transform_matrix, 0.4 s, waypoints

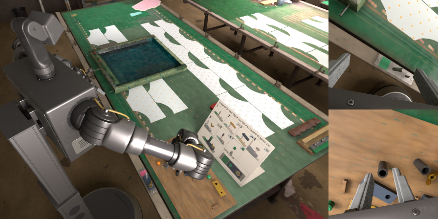R 397 -336 831, 0 0 -100, -21 98 0, 33. L 429 427 939, 50 -18 -85, 0 -98 20, 110. Base. Camera -140 -758 1960, 51 50 -70, 69 -72 -1
right matrix: -0.979 -0.205 0.004 0.397 -0.205 0.979 0.002 -0.336 -0.005 0.001 -1.000 0.831; gripper: 0.033
left matrix: 0.865 0.003 0.501 0.429 0.105 -0.979 -0.176 0.427 0.490 0.205 -0.847 0.939; gripper: 0.110
base: 0.000 0.000 0.000

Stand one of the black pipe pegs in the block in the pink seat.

right matrix: -0.979 -0.205 0.006 0.398 -0.205 0.979 0.005 -0.336 -0.007 0.004 -1.000 0.790
